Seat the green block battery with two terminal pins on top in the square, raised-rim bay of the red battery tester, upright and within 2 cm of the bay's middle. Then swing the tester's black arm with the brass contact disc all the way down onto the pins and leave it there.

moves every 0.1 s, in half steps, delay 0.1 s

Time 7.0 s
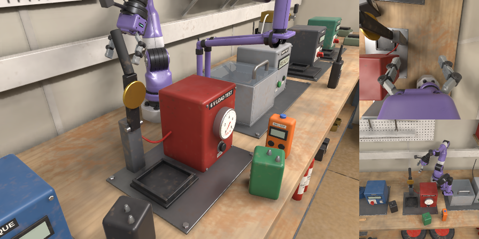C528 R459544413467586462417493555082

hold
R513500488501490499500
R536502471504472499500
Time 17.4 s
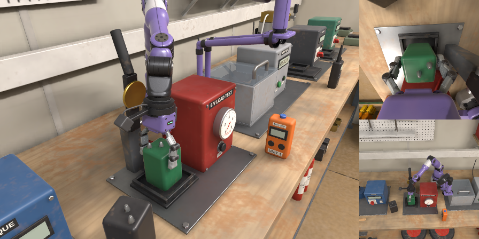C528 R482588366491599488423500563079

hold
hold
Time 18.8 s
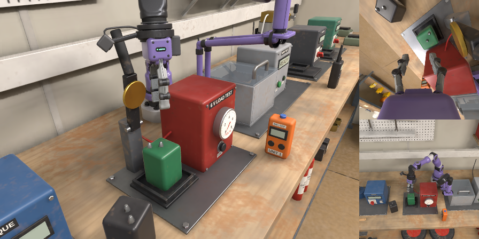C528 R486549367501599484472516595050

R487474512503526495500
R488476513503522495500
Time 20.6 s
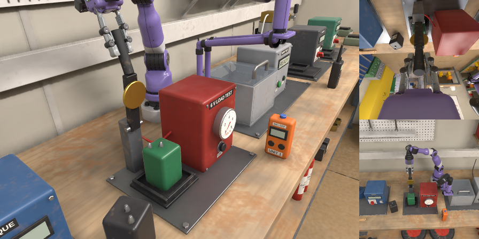C528 R467529383524595480564500577022

hold
R521504481499500499500
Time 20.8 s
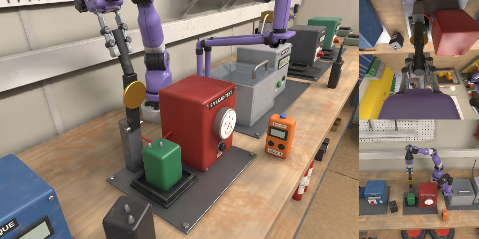C528 R467529383524595480564500577022

R545508463496500496490
R560516450495500494500
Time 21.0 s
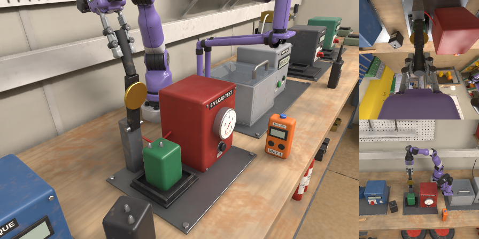C528 R470529381524595479564501577022

R566526445495502494500
R564536446
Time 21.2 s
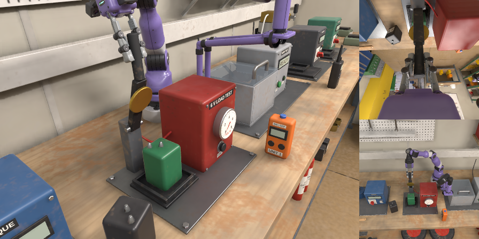C528 R478532374526594477564501577022

R561544448
R557554452
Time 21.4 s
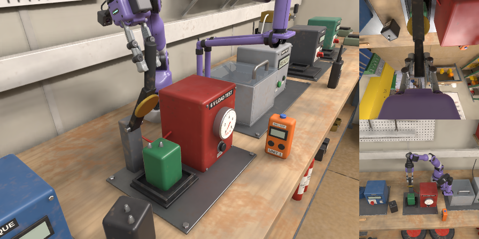C528 R483535370527593476565501576022

R552562456501500501500
R546568462504500504500
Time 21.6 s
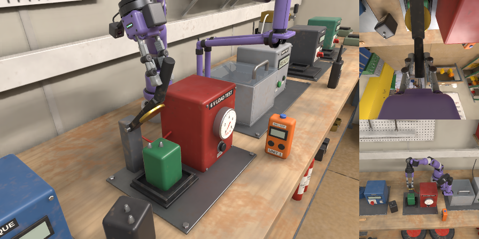C528 R491542363526594477565501576022

R540574467507498507500
R533578471508498509500
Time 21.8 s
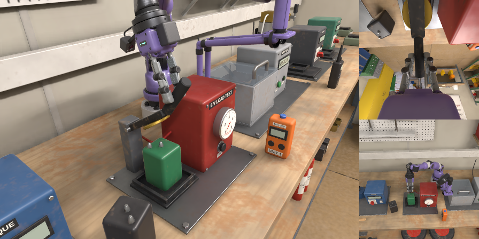C528 R495550360524595479564501577022

R525578477508500509500
R516564485507500507500
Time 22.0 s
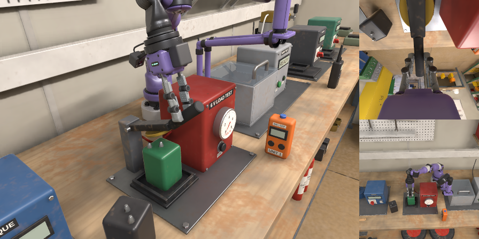C528 R498556358522596481564501577022

R509548492507500507500
R506540495505500506500
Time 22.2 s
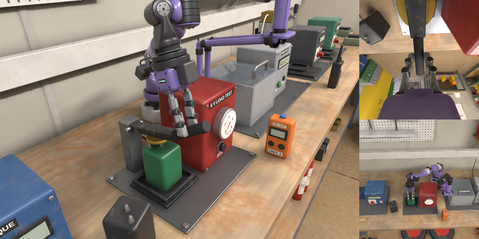C528 R499562356519597483564501577022

R503534497504498504500
R501520499503498503500
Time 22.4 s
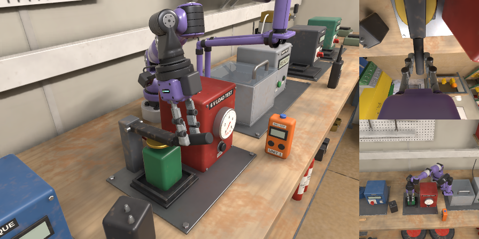C528 R500567356517597485564501577022

hold
R500514500501500501500
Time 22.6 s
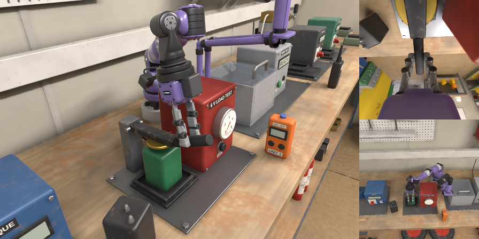C528 R500567356517597485564501577022

hold
hold
